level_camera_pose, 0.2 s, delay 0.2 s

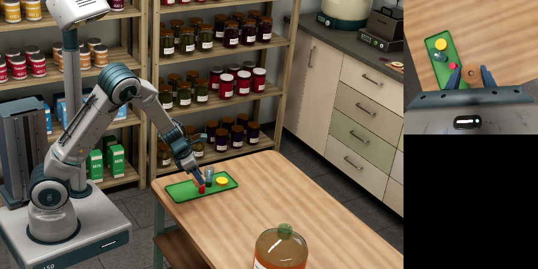R 61 1136 1667, 49 86 12, 21 1 -98, 44. Base. Camera 2107, 3 50 87, 100 -6 0
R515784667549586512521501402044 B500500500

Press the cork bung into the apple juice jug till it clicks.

R529774646550586505508501400032
